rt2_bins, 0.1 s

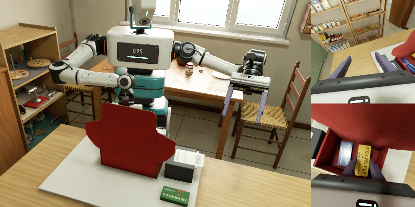R 492 7 85, 34 4 -94, 1 -100 -4, 48. L 580 414 314, 79 -26 -55, -35 -94 -6, 95. Base. Camera 1290 176 733, -87 -6 -49, -9 99 5

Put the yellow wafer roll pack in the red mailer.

0 128 128 119 128 128 128 178 130 117 125 130 132 118 80 128 128 128
